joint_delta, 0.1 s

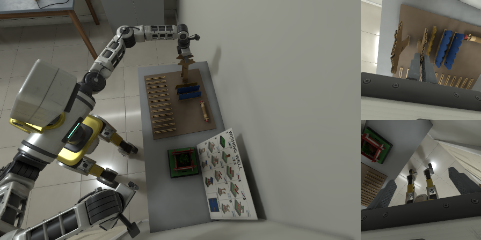R joints 132 28 -106 80 -55 101 -125, 450 -143 449, 0 0 -100, -10 -100 0, 110. L joints 52 96 -55 64 96 -79 6, 317 697 226, 16 7 -98, 59 -80 5, 7. Torso joints 461. Base. Camera 584 -62 1123, -13 38 -92, 91 42 4

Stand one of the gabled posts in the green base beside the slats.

L501498501497501498498493 B500500500
